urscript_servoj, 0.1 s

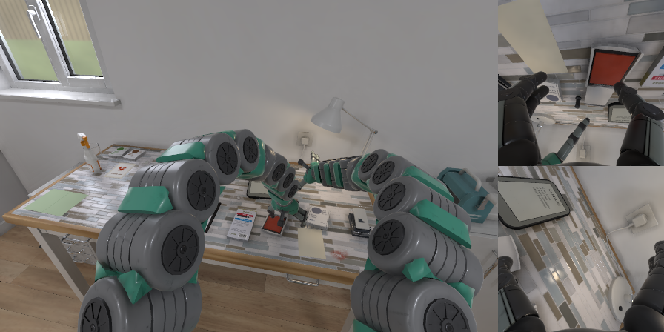R joints -22 16 21 18 48 3 -46, 916 -139 136, 78 28 -55, 61 -49 62, 126, tips 0 -102 126, 12 102 129, -12 102 129. L joints -36 12 13 22 -30 11 -67, 688 -73 79, 35 -18 -92, 28 96 -8, 99, tips 0 59 146, 12 -58 147, -12 -58 147. Camera 39 9 713, 84 8 -53, 10 -100 0
servoj([-0.3753, 0.2722, 0.3642, 0.3150, 0.8445, 0.0598, -0.8040]) # right
rq_move(0) # right
set_thumb([0.000, -0.102, 0.126]) # right
set_index([0.012, 0.102, 0.129]) # right
set_middle([-0.012, 0.102, 0.129]) # right
servoj([-0.6212, 0.2123, 0.2209, 0.3837, -0.5307, 0.1897, -1.1620]) # left
rq_move(54) # left
set_thumb([0.000, 0.059, 0.146]) # left
set_index([0.012, -0.058, 0.147]) # left
set_middle([-0.012, -0.058, 0.147]) # left

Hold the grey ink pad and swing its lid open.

servoj([-0.1411, 0.2767, 0.1783, 0.3285, 0.8143, 0.0937, -0.5905]) # right
set_index([0.012, 0.102, 0.128]) # right
set_middle([-0.012, 0.102, 0.128]) # right
servoj([-0.6661, 0.2216, 0.2339, 0.3666, -0.5100, 0.1974, -1.1774]) # left
rq_move(53) # left
set_thumb([0.000, 0.060, 0.146]) # left
set_middle([-0.012, -0.057, 0.146]) # left
